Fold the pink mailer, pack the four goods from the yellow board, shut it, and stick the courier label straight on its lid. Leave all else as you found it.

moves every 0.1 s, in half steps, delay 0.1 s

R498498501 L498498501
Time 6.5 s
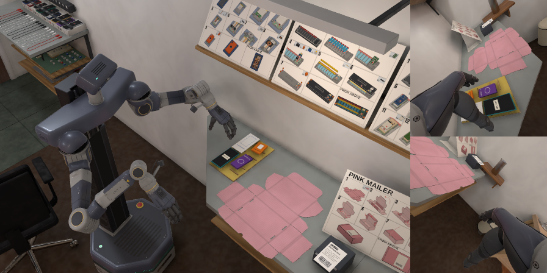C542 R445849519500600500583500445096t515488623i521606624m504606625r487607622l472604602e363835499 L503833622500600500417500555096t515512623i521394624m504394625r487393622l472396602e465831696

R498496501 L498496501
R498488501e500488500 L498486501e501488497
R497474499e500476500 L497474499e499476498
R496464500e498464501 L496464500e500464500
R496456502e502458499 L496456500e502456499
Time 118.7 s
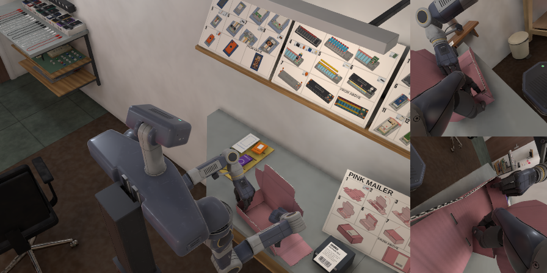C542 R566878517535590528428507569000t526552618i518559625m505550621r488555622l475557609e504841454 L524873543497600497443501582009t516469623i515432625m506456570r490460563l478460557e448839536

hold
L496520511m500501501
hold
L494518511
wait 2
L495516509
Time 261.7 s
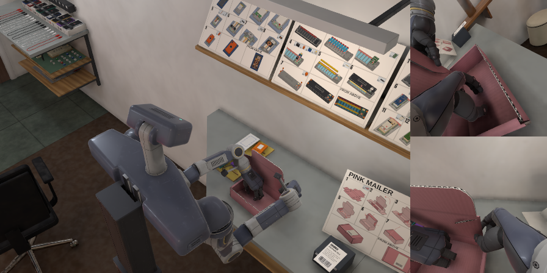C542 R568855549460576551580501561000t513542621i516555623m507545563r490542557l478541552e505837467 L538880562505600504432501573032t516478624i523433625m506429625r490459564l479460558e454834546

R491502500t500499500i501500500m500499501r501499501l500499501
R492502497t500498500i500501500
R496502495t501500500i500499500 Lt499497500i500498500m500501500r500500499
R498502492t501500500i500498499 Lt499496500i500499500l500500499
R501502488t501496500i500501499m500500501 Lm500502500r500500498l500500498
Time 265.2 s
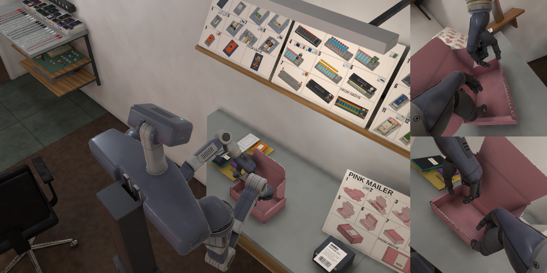C542 R539860541487599490557516581014t515527624i516567625m506543574r490540566l479539559e498839463 L528859568507598483410513541033t515477624i524429625m506429625r491460566l479461559e448837544

R519566579493494494500 L448488540466440503500t500504500i500496500m500496500
R523578549499498498500 L451488538466442503500
R513580518 L456488538466442503500t500503500i500497500m500498500
R504568500 L459488539467442504500
R500552496 L463488544467442504500m500500501
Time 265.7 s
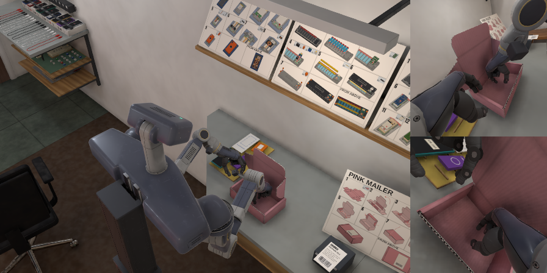C542 R542878553490598485555518582014t515527624i516567625m506543574r490540566l479539559e501836470 L517855578520590461402516486040t515481624i524426625m506425625r491460566l479461559e441840538

R497532495 L471490551466442503500m500499500
Ri499505502 L481494559469444504500
Ri499507502 L517496576473454504500t500501501
Ri499508503 L554498587481466502500
Ri499509503 L581502584492482502500
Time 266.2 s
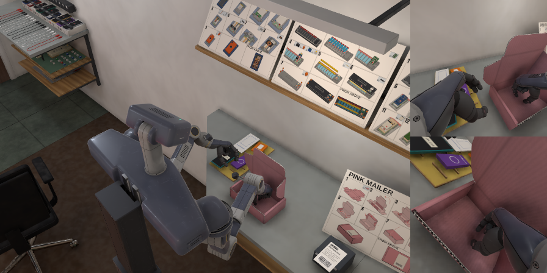C542 R543880554492599488555514582011t515527624i516561624m506543574r490540566l479539559e501837469 L518853597541577451423501436042t515482625i524426625m506425625r491460566l479461559e443838541

Ri499511503 L597502567498494501500
Ri499513503 L606500515
Ri499514503 L597498466
Ri498516503 L541498446
Ri498517503 L483500444
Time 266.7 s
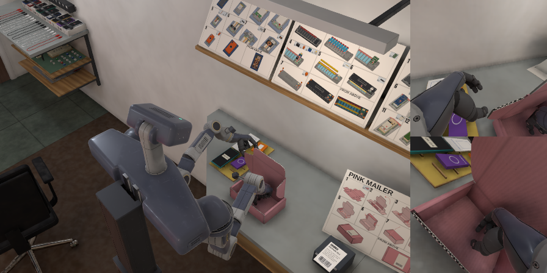C542 R543880554492599489555514582011t515527624i516561624m506543574r490540566l479539559e501837469 L540853600542577451425500434041t515482625i524425625m506425625r491460566l479461559e453833548

Ri498518503 L466504441
Ri498519503 L477504436t501498499i500502500m500503500
R495528489i498519503 L499502436t502494499i499502500m500502500r500500499
Ri498520503 L516500444t504489498i499506500m500506499r500500497l500499498
Ri498521503 L524502458t505478494i499512498m499511497l500500497
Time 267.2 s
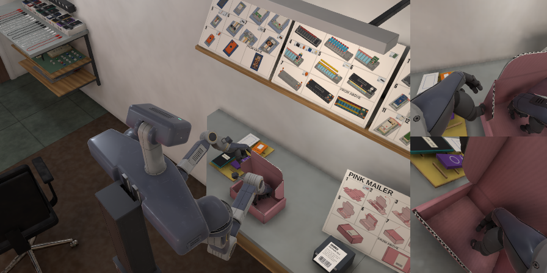C542 R543879554492599488555514582011t515527624i515562624m506543575r490540566l479539559e501837469 L536853585543577452425500434028t512471623i523428625m506427625r491460565l479461559e445839537

Ri498522503 L524502471t505475492i499514497m499514496r500500497
Ri498523503 L520502482t506471487i498517495m499516494r500500497l501500497
Ri498524503 L518500487t505480491i498513496m500512496
Ri499525503 L516500488t505482491i499512496m500511496r499500497l501499498
Ri499526503 L516500488t504482490i499511496m500510496r499500497l500500498
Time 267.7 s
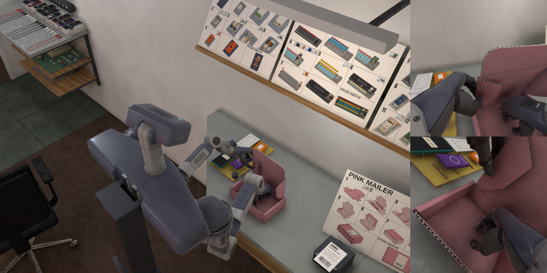C542 R543879554492599488555514582011t515527624i515563625m506543574r490540566l479539559e501837469 L539854582543577452425500434000t515454619i522440623m506440621r491460561l479461555e446839537

Ri499527502 L516498488t504482489l500500498
Ri499527502 L516498486t505477487i499516495m500515495r500499497l500500498
Ri499528501 L516500486t505476487i499517494m500516494l500499498
L516498486
Ri499528501 Lt506473485i497517494m498517493r500499499l500499499
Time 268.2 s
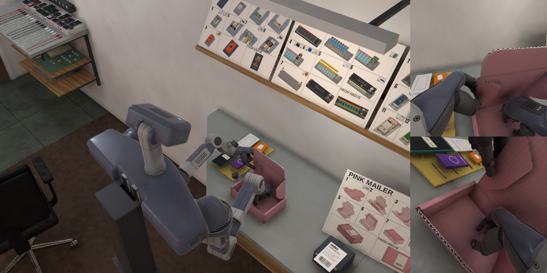C542 R543879554492599488556514582013t515527624i515566625m506543575r490540566l479539559e501837469 L541854582543577453426500433000t514455619i524442623m507441622r490459557l479460552e447839537

Ri499527501 Lt505474485i497515494m498516493l500499499
Ri499527501 L511500486t505476487i497513495m499515494r500499499
Ri499527501 Lt505483491i499510496m500511495
Ri500528501 L507502486t502494498i500503499m498504499
L502502486t500501500i501500500m499500500r500501501l500501501
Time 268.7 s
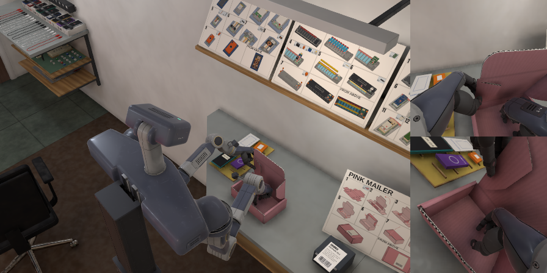C542 R543879554492599489556514582013t515527624i515566625m506543575r490540566l479539559e501837469 L541853581543577453426501433000t512455620i523442624m506440623r490458556l478459551e447839537

L499502489t501502500i500498500m499498500
L498504492t501500500i500501500m500501500
L495504498t502500499i500500499m500501499
Ri499528500 L490504502t502504500i500497499m500497499
L488504508t503514502i500492500m500493500r500500503l500500503
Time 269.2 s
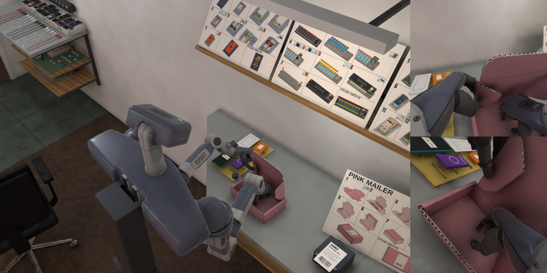C542 R543879553492599489556514582014t515527624i515567625m506543575r490540566l479539559e501837469 L539853580543577452425501434009t511460620i524437624m506435624r490459557l478460552e446839536

L484504512t504516503i500492500m500493500r500501504
L479504516t504521504i499489501m501490501
L472502524t502511502i499491500m501492500r500500505l501501505
L444496535t500504501i499494500m501498500
Ri499526501 L420492542t499498500i500498500m500504500l501501504
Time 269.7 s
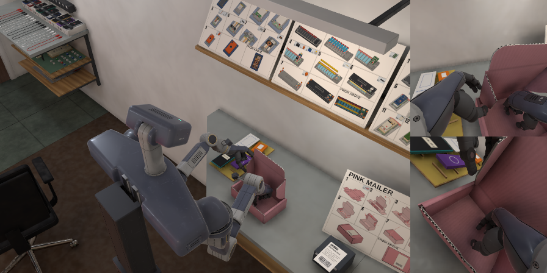C542 R543879553492599489556514582014t515527624i515568625m506543575r490540566l479539559e500837468 L533853584542577452424500434043t516481624i523423625m506422625r490460563l478461557e445839536

L443494529i501505500r500500502
Ri499526501
Ri499525501 L502502504i500505500
hold
hold
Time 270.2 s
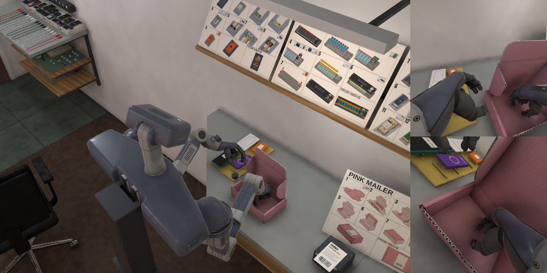C542 R543879553492599489556514582014t515527624i515568625m506543575r490540566l479539559e500837468 L523852589542577452425500434036t515479624i524427625m506427625r490460566l479461559e442840536

Ri499524501
L502502504
L503504507
hold
Ri500523502
hold
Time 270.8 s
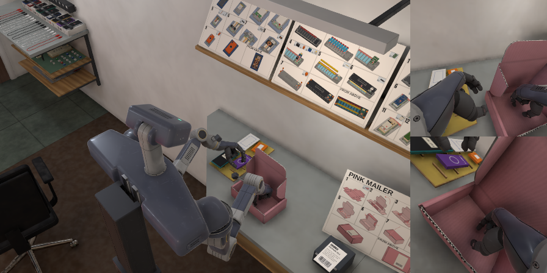C542 R543879553492599489556513582014t515527624i515567626m506543574r490540566l479539559e500837469 L523852589542577452424500434036t515478624i523427625m506427625r490460566l479461559e442840537

hold
R496526495 L488498503512522503500
R497520497 L474492506527546505500
R498514501i499523500 L470490503531554505500
R500502500 L471492496529554506500
R499458498i499518499 L473494484529552506500
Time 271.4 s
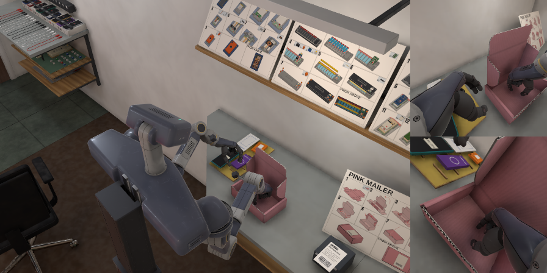C542 R543878554491599487555516582019t515527624i515578627m506543574r490540566l479539559e501837470 L516851590521588458406507468036t515478624i523428625m506427625r490460566l479461559e445838544

R498410492i499510499 L477494473531552505500
R491394467502498499500i500487500 L479494464531554505500
R484408437507498497500i501480500 L479496459531554505500
R484432408510496493500i501482499 L480498456531552505500
R492450389514494491500 L481500460529548506500
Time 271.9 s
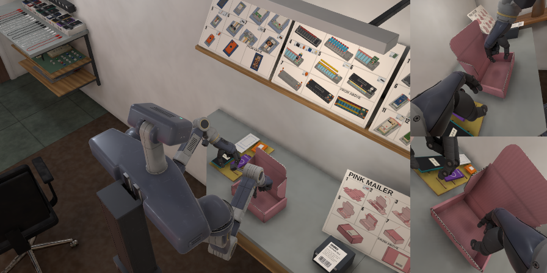C542 R541855543494599491554510584016t515526624i515571626m506543574r490540566l479539559e499839464 L509851582500598481402504520036t515478624i523428625m506427625r490460566l479461559e444837546

R517460384516494492500i500496499 L491500476517530503500
R543466388515494493500
R559470393514494491500
R567472396514494491500
R570474399514494491500 L497500499500500500500
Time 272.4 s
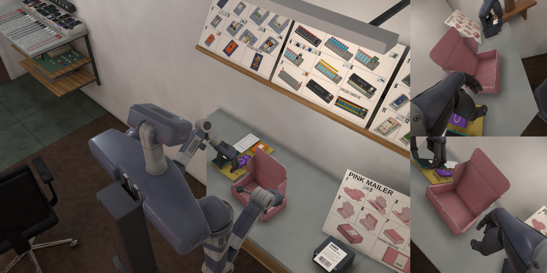C542 R553846514503600506549493587014t515527624i515568625m506543574r490540566l479539559e495843446 L508851579497599489406500533036t515478624i523428625m506427625r490460566l479461559e444837546

R574478402515496491500
R578484407515496491500
R583490408514494491500
R584492410514494491500e545492541
R578492415514496491500
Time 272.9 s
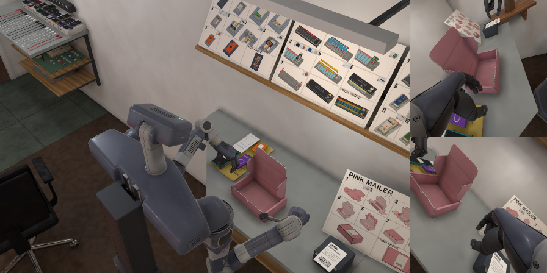C542 R576841489510597521544477587014t515527624i515568625m506543574r490540566l479539559e500842451 L508851579496599489406500533036t515478624i523428625m506427625r490460566l479461559e444837546

R544494448508496494500
R514498483
hold
hold
hold
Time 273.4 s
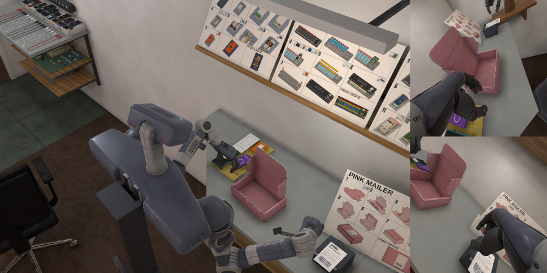C542 R582841482512596525542472587014t515527624i515568625m506543574r490540566l479539559e505841454 L508851579496599489406500533036t515478624i523428625m506427625r490460566l479461559e444837546

hold
R497500499 L498498496
R497500497 L497496495
hold
hold
R497498499 L497500499
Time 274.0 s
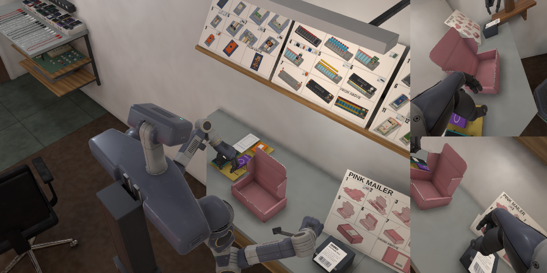C542 R582841482512596525542472587014t515527624i515568625m506543574r490540566l479539559e505841453 L508850579496599489406500533036t515478624i523428625m506427625r490460566l479461559e444837546

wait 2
Lt500504501i500495502m500498501r500500502
Lt500515502i499486502m500489502r500503513l501502506
Lt500526501i498475501m499477502r498486542l500498529
Lt500528498i498476499m498471500r496451553l496472547
Lt500520497i498483497m498478498r496434539l493443538
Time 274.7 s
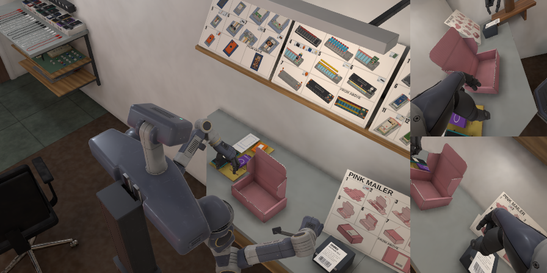C542 R582841482512596525542472587014t515527624i515568625m506543574r490540566l479539559e505841453 L508851579496599489406500533083t515502626i522402627m505405627r488447609l479459590e444837545

Li499492497r499447513l492441514
Lr501478499l497464497
Lr501492498l499483494
hold
Rt500495501i500506501m500500505r500500501 Lr500497500
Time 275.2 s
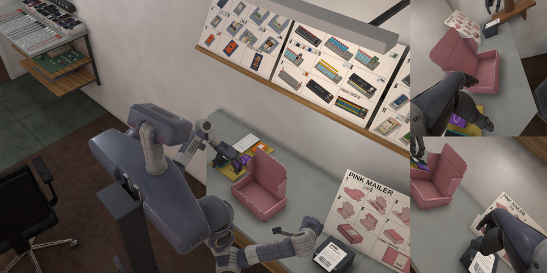C542 R582841482512596525542472587014t515527624i515568625m506543574r490540566l479539559e505841453 L508851579496599489406500533096t515512623i521399626m504394625r487394621l472398603e444837546

Rt499483502i501517502m499507525r499499515l501497507
Rt500470501i501529501m497532545r498512541l501501528
Rt500468498i505529498m499557543r497542553l497527546
Rt501477496i502519496m500554524r498566537l492556538
Ri503509497m499528505l492557516
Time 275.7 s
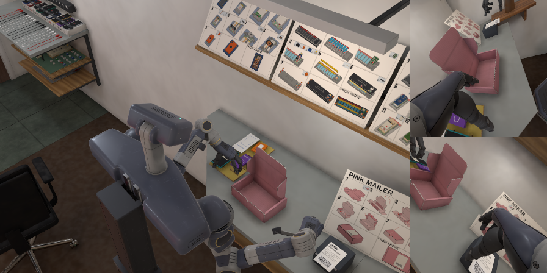C542 R582841482512596525542472587090t515492624i519600626m505593626r487578623l475563607e505841453 L508851579496599489406500533096t515512623i521399626m504394625r487393622l472398603e444837546

Rm499513500r500525500l496539496
Rm499506500r500509498l500517493
Rl500508496
hold
B500503498
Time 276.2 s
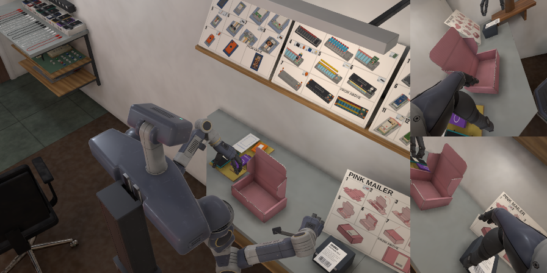C542 R582841482512596525542472587096t515487623i520602625m504606626r487607621l472604602e505841453 L508851579496599489406500533096t515512623i521399626m504394625r487393622l472398603e444837546

B501510492
Ri501504499 B502520483
B503530475
B504539469
B505546463
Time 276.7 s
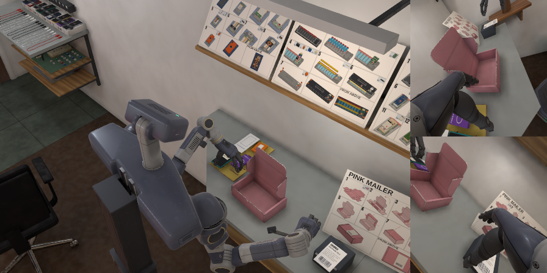C542 R576841483514596524548472583096t516487623i521605624m504606626r487607621l471604602e497841460 L509850584496599489408500540096t515512623i521399626m504394625r487393622l472398603e442837556

B507553457
B508558453
B508561450
B508563448
B508564447
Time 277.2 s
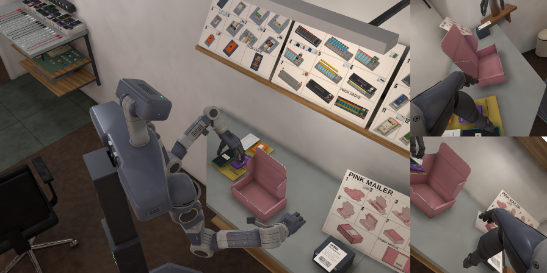C542 R560841487518596521562472573096t516487623i521605624m504606626r487607621l471604602e479841479 L513851599494599490417500556096t515512623i521399626m504394625r487393622l472398603e443837584

B508563448
B508560451
B507556454
B506550459
B505543464
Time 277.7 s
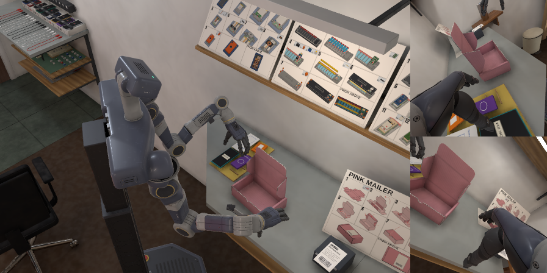C542 R546841495522596517575473561096t516487623i521605624m504606626r487607621l471604602e464841501 L520851614492599491429500570096t515512623i521399626m504394625r487393622l472398603e448837610

B504535471
B503527478
B502517486
hold
hold
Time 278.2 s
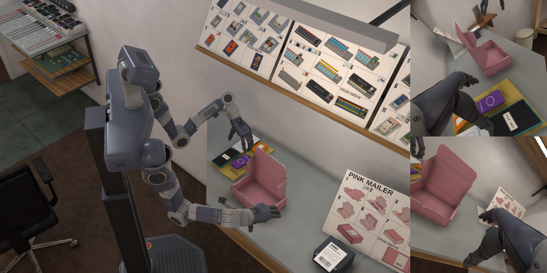C542 R541841498523596515579473555096t516487623i521605624m504606626r487607621l471604602e460841510 L524851619491599492434501575096t515512623i521399626m504394625r487393622l472398603e452837620

hold
hold
hold
hold
hold
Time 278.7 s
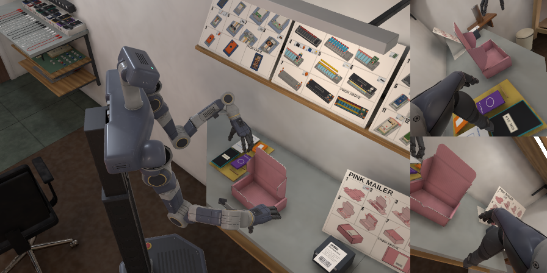C542 R541841498523596516579472555096t516487623i521605624m504606626r487607621l471604602e460841510 L524851618491599492434500575096t515512623i521399626m504394625r487393622l472398603e452837620

hold
hold
hold
hold
hold
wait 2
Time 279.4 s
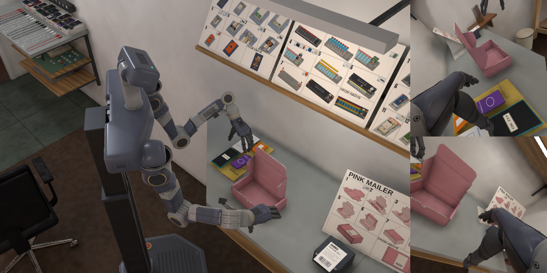C542 R541841498523596516579472555096t516487623i521605624m504606626r487607621l471604602e460841510 L524851618491599492434500575096t515512623i521399626m504394625r487393622l472398603e452837620

hold
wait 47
L486508504501500497500t500498501i500498499m500502500r500503500l500499500
L475516507503498497500t500495501i501500500m500505500r500504500l500501501
L471520509503498497500t500490503i500499500m500502501r500504500
L472520511505500496500t500496501i500499499m500503500
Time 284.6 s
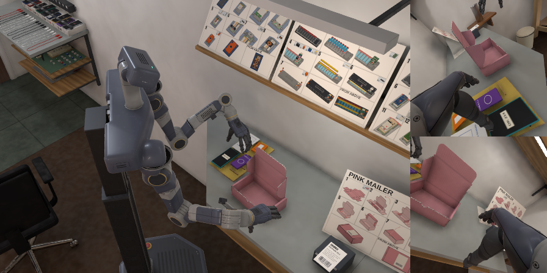C542 R541841498523596516579472555096t516487623i521605624m504606626r487607621l471604602e460841510 L520854619494600493433501575094t515508624i521401626m504398625r488397622l472399604e447839619

L472520511505498496500t500497500i500500499m500504500r500504500l500502501
L472520511503498497500t500499500i500503500r500505500l500503501
L472520511503498497500t500498500i500503500m500504500r500505500
L471518509503500497500t500498500i500505500m500505500r500505500l500502501
L471518509504500498500
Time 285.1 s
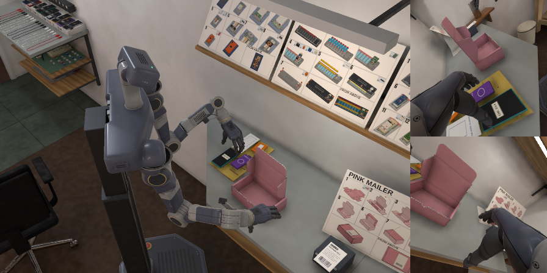C542 R541841498523596516579472555096t516487623i521605624m504606626r487607621l471604602e460841510 L513859622497600497433501574085t515504625i521404626m504403625r488403622l473406607e438841615

L474520510505498496500t500503499i500504500m500505500r500505500l499501501
L474520510505498496500t500499500m500502500
L474518510t500481502i500510501m500506500
L483510506502500499500t500496500i500501500m500501500
hold
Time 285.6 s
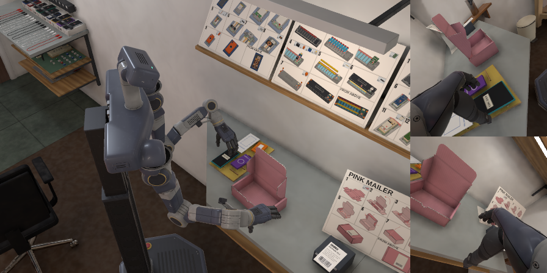C542 R541841498523596516579472555096t516487623i521605624m504606626r487607621l471604602e460841510 L507864625500600500432500573067t515493626i521413626m504410625r488408622l472407608e431842611

L497500499t500506498
Lt500501499m499500500
Rt499503501i500498501m500497500r500497500l501498501 L497504499t501484501i500508500m500505500
L499532498t500496500i500502500m500502500
Rt500505501i500497501m500497500r500496500 L501558497t500502500i500498500m500499500
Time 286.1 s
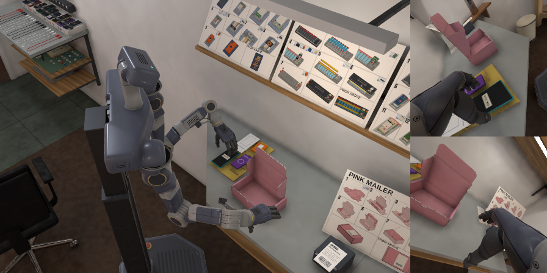C542 R541841498523596516579472555096t515489623i521604625m504604625r487604621l472603603e460841510 L507867625500600500432500573062t516490625i521414626m504411625r488408622l472407608e430842611

Rt500506502m500501500r500497500l500498501 L499558498
Rt500512502i500495501m500499500r500495500l500496502 L499544498t500502500i500499500m500501500r500502500l500502501
Rt500503500i500496500m500496500l500499501 L499522498t500493500i500505500m500504500
Ri500497500 L497506499t500491500i500506500r500507500l500507501
Rt500497499m500496500 Lt500492500i500505500
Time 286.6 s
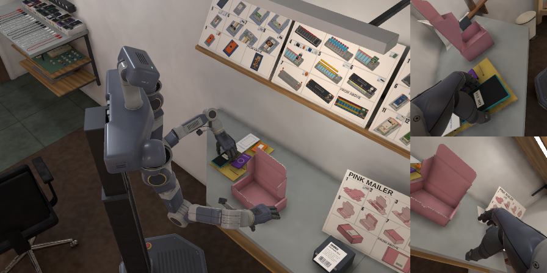C542 R541841497523596516579472555087t515497625i521598626m504600625r487599621l472601604e460841510 L507877624500600500432500573065t515492625i521412626m504411625r488411622l472410609e428843609

Rt500505501i500498501m500499500r500497500l500495502 L496500502t500493500i500505500m500503500r500505500
Rt500503500i500498500m500497500l500498501 Lt500491500i500506500m500504500r500501500l500501500
Rt500504501m500499500r500497500l500496502 L498500501t500489499i500506500
Rt500510501i500495501m500497500 Lt500488499i500507500m500504500
Rt500499499i500500499m500497500l500501500 Lt500487499i500508500m500505500l500501500
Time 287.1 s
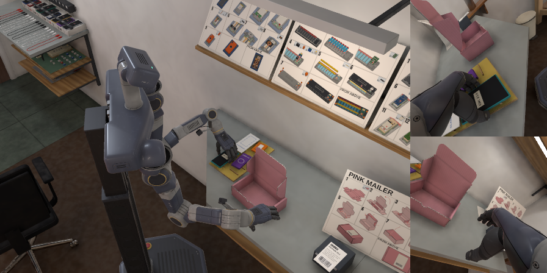C542 R541841497523596516579472555079t515502626i521595626m504597625r487595621l472597606e460841510 L507877624500600500432500573064t515491625i521413626m504412625r488412622l472415609e428843609

Rt500501500i500499500m500499500l500499500 Lt500485499i500510500m500506500r500502500l500502500
Rt500508500i500495500m500497500 Li500509500
Rt500496500i500500499m500499500 Lt500488499i500508500m500505499
Rt500497499i500499499m500497500r500497500l499500500 Lt500487499
Rt500496499i500502500m500499500l500501500 Lt500480498i500512500m500507499r500503500
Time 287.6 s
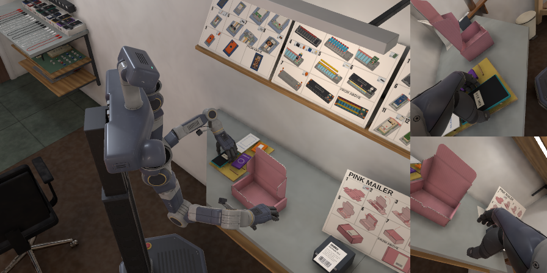C542 R541841497523596516579472555075t515503625i521592625m504594625r487594621l473592608e460841510 L507877624500600500432500573063t515491625i521413626m504413625r488412622l472417609e428843609

Rt500508500i500497501m500497500 Lt501478497
Rt500499500i500498500m500499500 Li500513499m500508499
Rt500505500i500494500m500498500r500497500l500498501 Ll500501500
Rt500498499i500500499m500497500l500498501
Rt500501500i499500500m500498500
Rt500510500i500495500m500495500
